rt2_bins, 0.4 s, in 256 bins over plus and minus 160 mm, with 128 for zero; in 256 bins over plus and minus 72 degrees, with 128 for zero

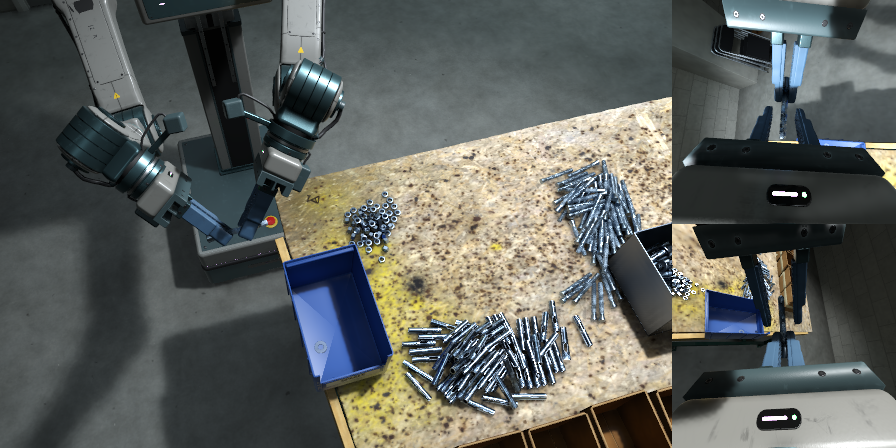R 787 -61 1278, 52 62 -59, 77 -4 64, 8. L 786 -24 1281, 50 -60 -63, -76 4 -65, 32. Camera 1210 -16 1999, -48 14 -87, 27 96 0

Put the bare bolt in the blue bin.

0 128 128 128 128 128 128 255 128 128 128 128 128 128 245
